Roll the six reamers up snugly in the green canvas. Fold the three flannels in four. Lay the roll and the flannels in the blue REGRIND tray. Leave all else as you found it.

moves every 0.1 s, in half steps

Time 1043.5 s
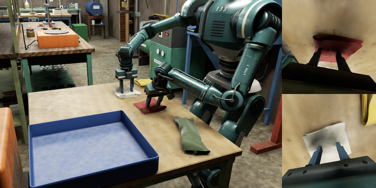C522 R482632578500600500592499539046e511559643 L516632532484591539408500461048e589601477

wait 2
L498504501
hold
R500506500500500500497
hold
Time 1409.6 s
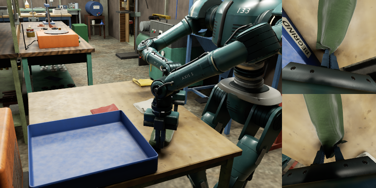C522 R532629490500600500403500524027e509570561 L519629438500600499597500475004e572532408

R500492500 L501490502
R500490500 L501490502
R499490498 L501490502
R499490498 L501490502
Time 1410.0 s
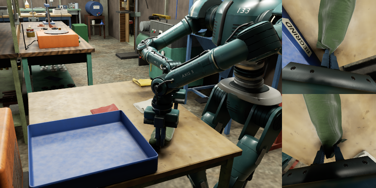C522 R531627490500600500403500524027e509569561 L519627439500600499597500475004e573531407

hold
R502496499 L500496500
R502496499 L500496500
hold
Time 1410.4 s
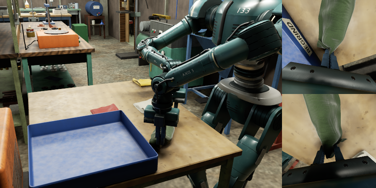C522 R532626489500600500403500524027e509569561 L519626439500600499597500475004e573531407

R500498500
hold
hold
hold
hold
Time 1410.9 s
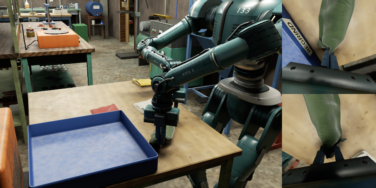C522 R531626489500600500403500524027e509569561 L519626439500600499597500475004e573531407

hold
hold
hold
hold
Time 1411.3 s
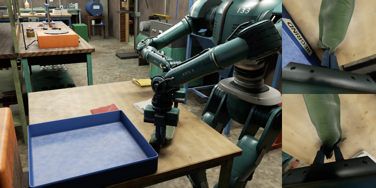C522 R531626489500600500403500524027e509569561 L519626439500600499597500475004e573531407

hold
hold
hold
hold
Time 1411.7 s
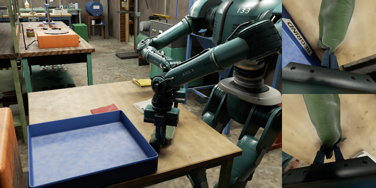C522 R531626490500600500403500524027e509569561 L519626439500600499597500475004e573531407

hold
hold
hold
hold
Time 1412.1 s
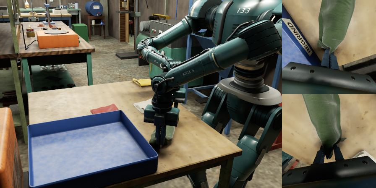C522 R531626490500600500403500524027e509569561 L519626439500600499597500475004e573531407

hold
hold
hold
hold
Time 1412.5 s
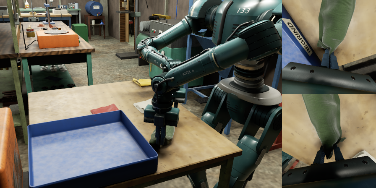C522 R531626490500600500403500524027e509569561 L519626439500600499597500475004e573531407

R500498500500500500490
R500500500501500502491
R500500500500500500492
R500502500500500500492
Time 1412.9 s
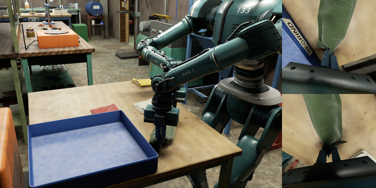C522 R532626489500600500403500524015e509569560 L519626439500600499597500475004e573531407

R500502500500500500492
hold
hold
hold
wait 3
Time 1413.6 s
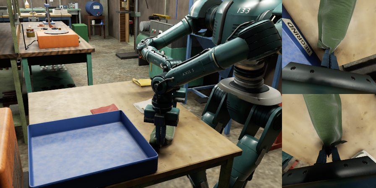C522 R531626489499600500403499524015e509569560 L519626439500600499597500475004e573531407

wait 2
R500500500 L500498500
R500498500 L500496500
R500496500
R500494500 L500494500
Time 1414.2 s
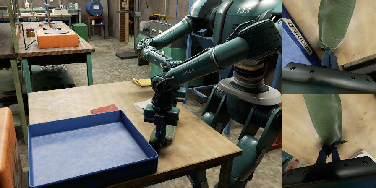C522 R532626489500600500403500524015e509569560 L519626439500600499597500475004e573531407

R500494500 L500494500502498499500
R500494500 L500494500
R500492500 L500496500
R500492500 L500494500
